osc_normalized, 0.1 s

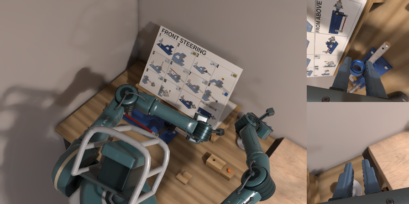R 728 -153 187, 75 -16 -65, -22 -98 0, 17. L 547 81 172, 49 48 -73, -75 -19 -63, 24. Base. Camera -382 -438 1533, 51 40 -76, 64 -77 2

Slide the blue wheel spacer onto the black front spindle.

[0.000, 0.000, 0.000, 0.000, 0.000, 0.000, 0.70, -0.026, -0.100, -0.088, 0.086, 0.108, -0.048, 1.00, 0.000, 0.000, 0.000]
